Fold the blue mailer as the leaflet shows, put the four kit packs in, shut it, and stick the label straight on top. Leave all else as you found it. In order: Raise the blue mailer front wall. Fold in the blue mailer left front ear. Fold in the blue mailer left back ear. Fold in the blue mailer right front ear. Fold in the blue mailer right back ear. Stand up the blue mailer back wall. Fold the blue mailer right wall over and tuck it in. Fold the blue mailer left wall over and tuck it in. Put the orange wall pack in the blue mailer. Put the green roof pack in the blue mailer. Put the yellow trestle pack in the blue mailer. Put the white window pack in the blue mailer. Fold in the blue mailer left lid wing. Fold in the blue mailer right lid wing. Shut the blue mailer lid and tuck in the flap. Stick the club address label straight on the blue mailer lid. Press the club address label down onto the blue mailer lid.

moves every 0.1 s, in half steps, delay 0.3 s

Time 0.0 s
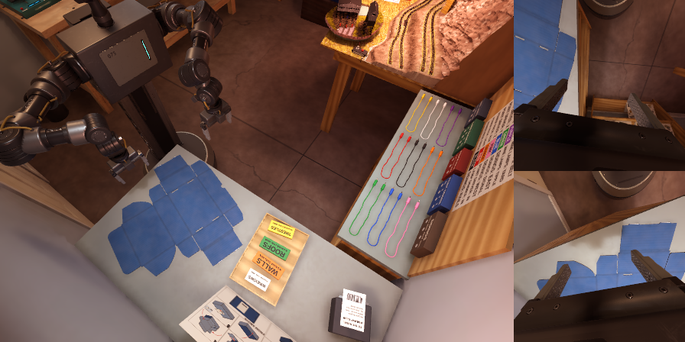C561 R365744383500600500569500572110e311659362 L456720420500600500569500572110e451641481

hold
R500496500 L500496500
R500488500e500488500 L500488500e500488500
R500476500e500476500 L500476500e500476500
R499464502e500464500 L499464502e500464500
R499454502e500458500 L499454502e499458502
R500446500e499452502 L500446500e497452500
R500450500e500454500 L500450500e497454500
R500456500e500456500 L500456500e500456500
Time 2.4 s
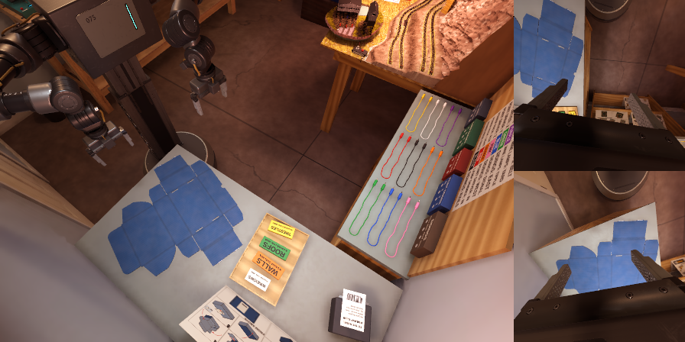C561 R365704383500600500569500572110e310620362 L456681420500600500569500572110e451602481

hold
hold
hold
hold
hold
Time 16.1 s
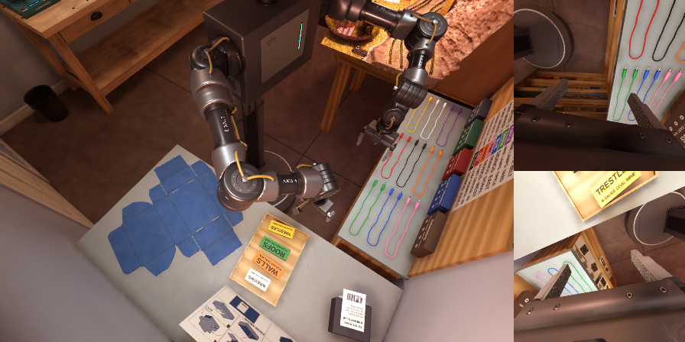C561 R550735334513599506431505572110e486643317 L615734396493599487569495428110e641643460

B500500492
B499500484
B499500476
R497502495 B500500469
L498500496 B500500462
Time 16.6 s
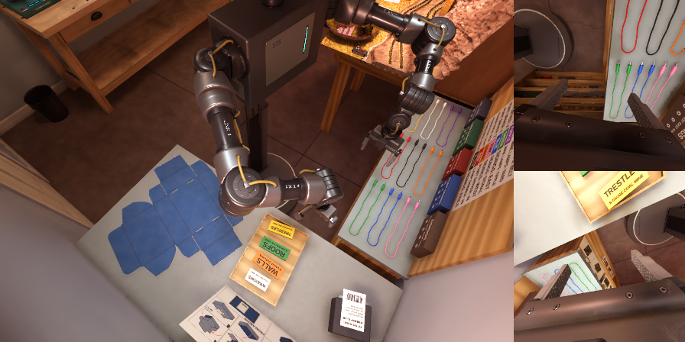C561 R551734330513599505432505574110e487644313 L617734391493599486568494427110e645643452

B500500455
L497498500500502500500 B500500449
L497498500 B500500443
R497500500 L498500499 B500500438
B500500432
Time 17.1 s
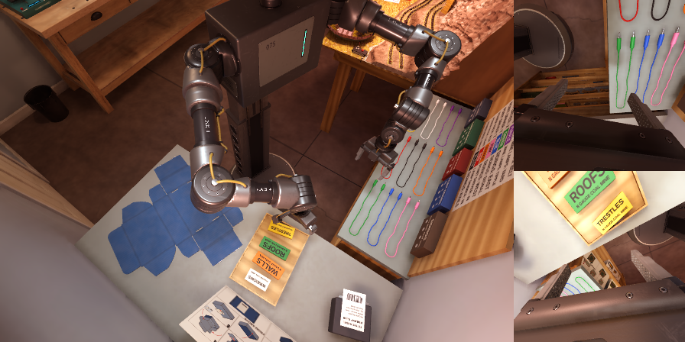C561 R533734324514599504443505582110e469643315 L606734376491599487558495418110e643643435

B500500427
B500500423
B500500421
B500500416
L497500500 B500500415
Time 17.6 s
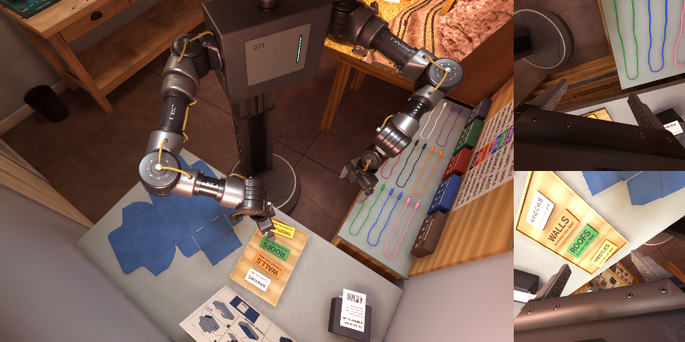C561 R499734321514599500464505593110e436643327 L583734353489599490536495407110e633643403

R499500502 B500500413
B500500412
B500500412
R499498502 B500500414
L502498501 B500499413
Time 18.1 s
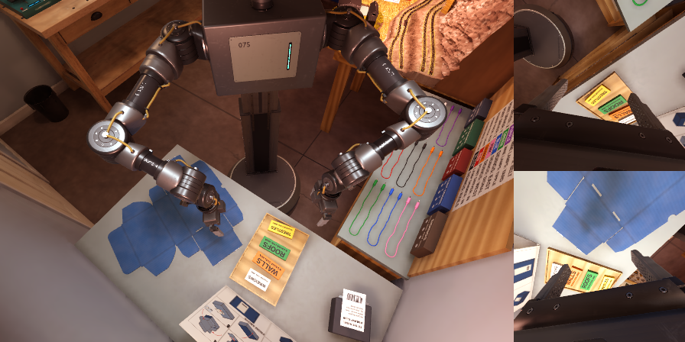C561 R456734328514599496494505600110e399644352 L546734333486599494506495400110e610643366

B500499416
B500499418
B500499423
B500499425
B499499429
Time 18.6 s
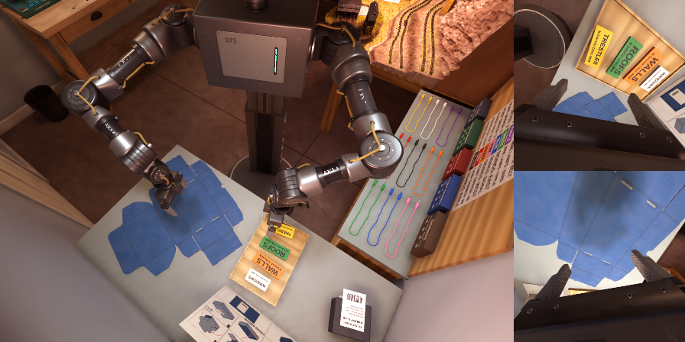C561 R417734348512599492525505597110e370643389 L504734326485599499475495403110e575643337

B499499436
R503500500 B500499441
L503500500 B500499447
B500499453
B500499460
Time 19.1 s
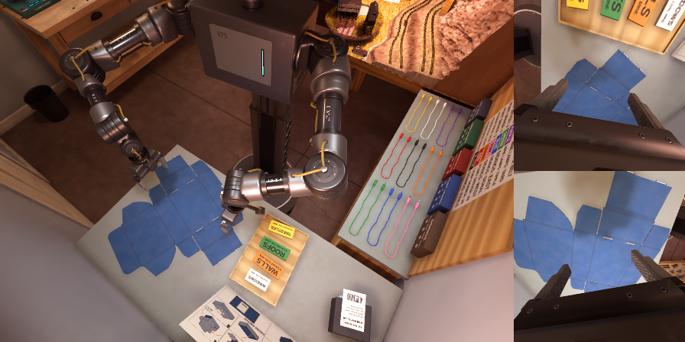C561 R391734373509599489548505587110e356643426 L470734329485599502451495413110e540643322

R501498498 L503498500 B500499467
B499499475
L503500500 B499499481
B500499489
R503500497 L504500498500498500500
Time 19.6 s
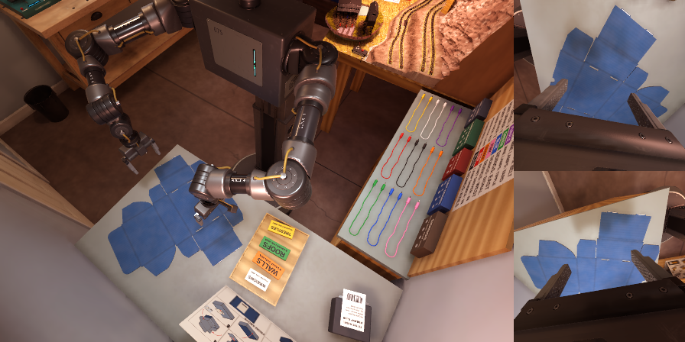C561 R379734390508599488561505579110e352644449 L451734335486599505439495421110e517643317

hold
L501500498500500500500
hold
hold
hold
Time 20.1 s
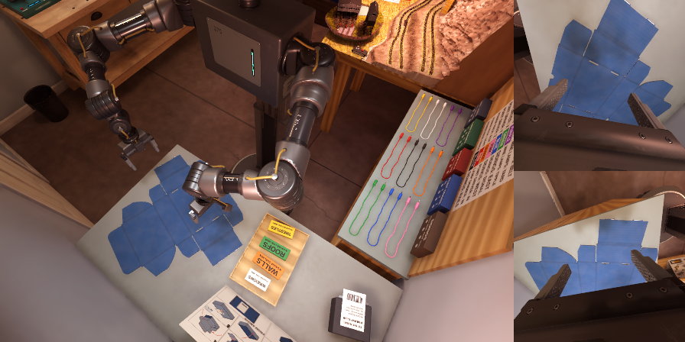C561 R378734393507599487563505577110e352644455 L448734337486599505437495422110e512643317

hold
hold
R529526515503506500478 L491526471498506499478 B500500500
R558550531506512500460 L480552443497512497460
R571566540506514500460 L475566431497514497460
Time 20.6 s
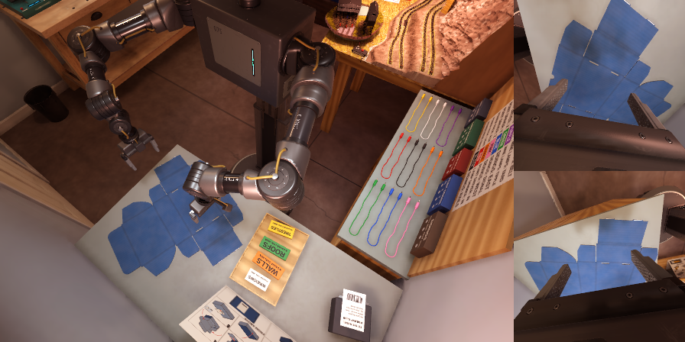C561 R378734393507599487563505577110e352644454 L448734337486599505437495423110e512643317

R568564537506514500460 L473564430496514499460
R571566537507514498460 L473564430496514499460
R572564539507514498460 L473564430496514499460
R571562540504514498465 L475564431496514499460
R568560537504514498460e526552488 L477562432496514499460
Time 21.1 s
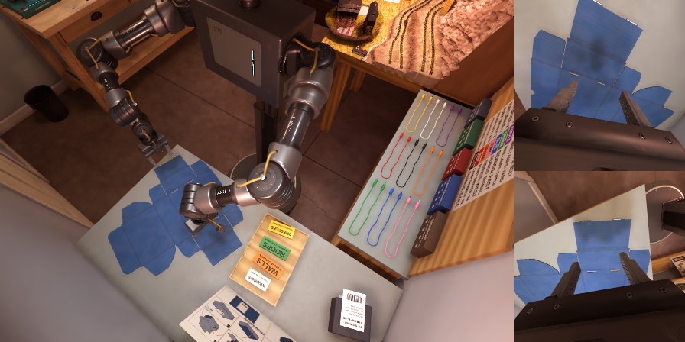C561 R392747401506599491571502571065e354653453 L443748322488599504429494430070e506649320

R558552531504512498471 L480552443496512499466
R543540524504510498500 L483542456496508499500e435538560
R537532521503508500500 L489538461497506500500e438544566
R532530517503506500500 L488532465497506500500e445562579
R521528510 L490526481497504500500e468556562
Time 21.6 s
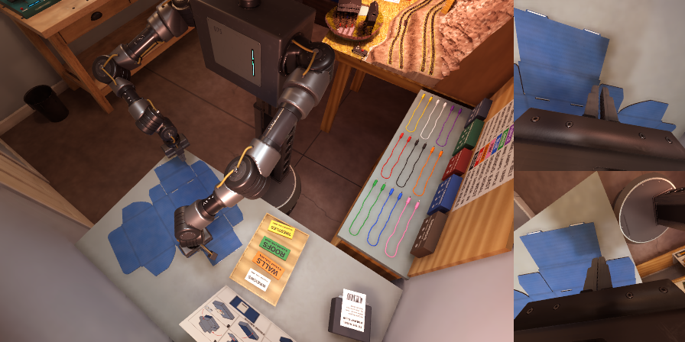C561 R409763410507600495579498562000e361667450 L437763306490599503421494438000e490660331

R504526498 L493520499e488536535
R497520492 L502518507e500518513
R494512489 L506516511499500502500
R491504489500498500500 L514510515499498502500
R488502492500496500500 L522506524500496500500
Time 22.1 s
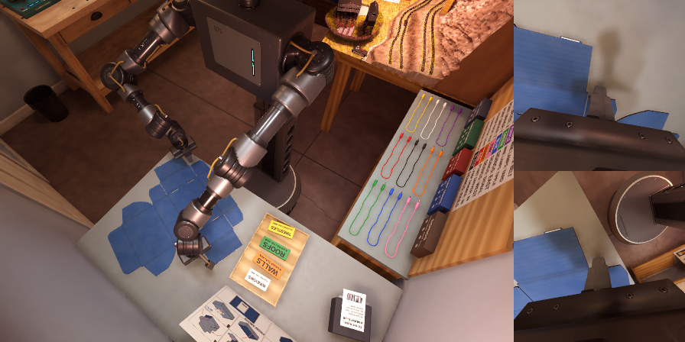C561 R414770413507600496581496559000e365674449 L435770301491600502419494441000e479671346

R483502498500492500500 L534506534503492497500
R478502507499486502500 L541504538503488497500
R474502518499482502500 L547504543503482500500e601504434
R472502523500480503500 L552504550503480500500e597514452
R468502525502478501500 L555502558503478500500
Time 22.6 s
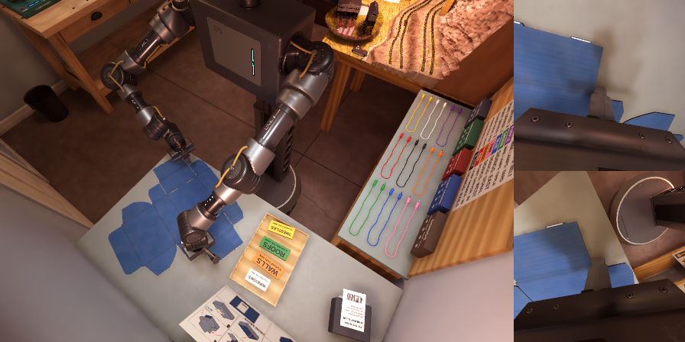C561 R411771411508600497578496562000e365674449 L440771306490600500422493438000e486669339

R470502522502478501500 L553502561503478500500
R470502519500480500500 L545502555503480500500
R477502514500484500500 L533502542501484498500
R482492511500490500500 L521494528501488498500
R491474508 L508476512
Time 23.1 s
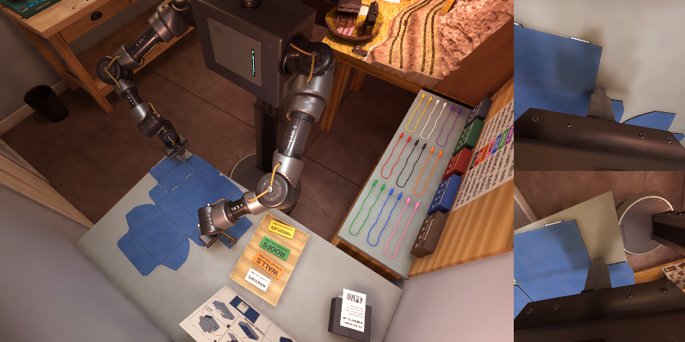C561 R405771416507600498565497576000e361671454 L452771318489599499435492425000e510671326

R509464487498498499500 L504462520502498501520
R529474448495500496500e511486459 L511464557499500504500
R541486416492500493500 L524476595496502507540
R544490403492500491500 L528480609497502510500e533512499
R543490405492500491500 L527480610497502510533
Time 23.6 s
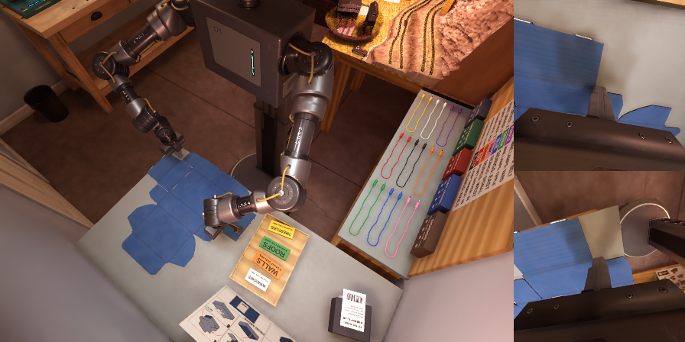C561 R403766416508600498560497580000e358668456 L456765326489599498440492420006e518671323

R540490405491500492500 L524482613498502509500
R541492406491500492500 L516488614498500509500
R543496405491500492500 L503496613498500509500
R544504406491500492500 L491506614496502507500
R543514407491500492500e551510447 L483514612496502507500
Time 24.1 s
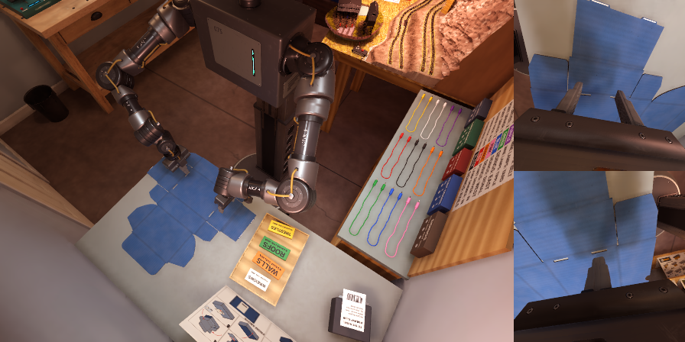C561 R414764392516598491560498580000e366668441 L462760354481598494440484422060e525674324

R536522425492502493500 L476518611495500509500e417536553
R518524460494502498500 L476520611495500509500e402522558
R505524491 L478514590496502507500e416510552
R497518503 L488506551e454504529
R499512502 Le486500507
